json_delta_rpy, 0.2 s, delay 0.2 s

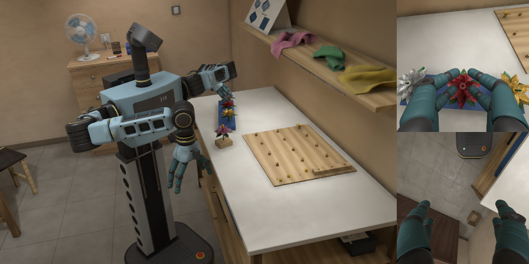R 504 -139 327, 0 0 -100, 0 100 0, 112, tips 19 -66 131, 19 66 131, -19 66 131, -19 -66 131. L -176 691 144, 41 49 -77, 77 -64 0, 13, tips 19 16 130, 19 -13 130, -19 -19 132, -19 19 132. Base. Camera 1199 -626 956, -69 53 -48, 64 76 -8

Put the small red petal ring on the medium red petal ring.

{"left": {"position": {"x": -0.2, "y": 0.3, "z": -4.2}}}
